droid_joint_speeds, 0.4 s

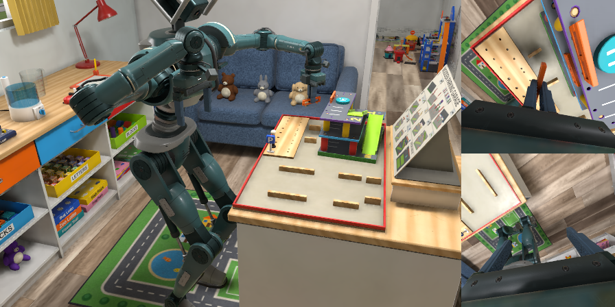R joints 140 86 -103 138 -58 112 -111, 239 -313 347, 0 -1 -100, -19 -98 1, 110. L joints 63 75 -65 108 -97 91 83, 411 384 168, 1 0 -100, 78 -63 1, 7. Torso joints 392. Base. Camera 794 -1301 800, -37 81 -46, 92 40 -3

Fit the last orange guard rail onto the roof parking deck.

[0.00, 0.00, 0.00, 0.01, -0.01, 0.00, 0.00, 0.00, 0.40, -0.64, 0.09, -0.41, 0.00, 0.51, 1.30, 1.00, 0.002, 0.000, 0.000, 0.000]
